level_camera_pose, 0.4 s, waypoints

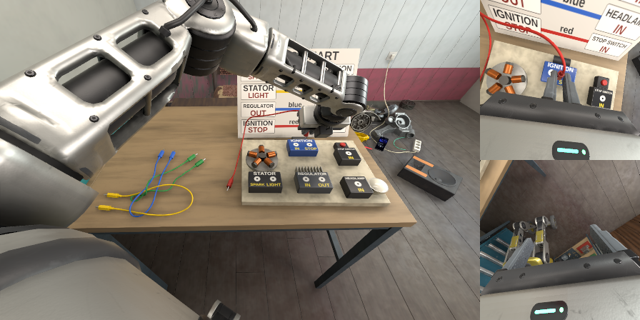R 422 149 -39, 0 100 0, 88 0 -48, 110. L 202 349 462, -1 82 58, 100 1 1, 12. Base. Head 29 46. Camera 473, 0 72 70, 100 0 0
R606537240500600500588500452110 L550587366499582558600501501012 B500500500 E500500

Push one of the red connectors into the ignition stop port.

L557594368499573569600500501000
